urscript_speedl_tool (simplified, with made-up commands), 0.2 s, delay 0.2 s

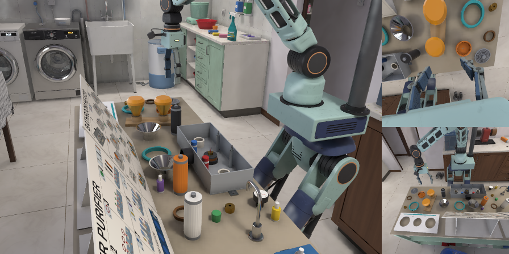R -69 356 1288, 0 100 0, -41 0 91, 89. Base. Camera 1361, 1 41 91, 100 -2 0

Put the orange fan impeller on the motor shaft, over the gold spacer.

speedl(in_tool([-0.005, 0.140, 0.130, 0.01, -0.02, 0.03]), a=5)
rq_move(91)
set_base([0.000, 0.000, 0.00])
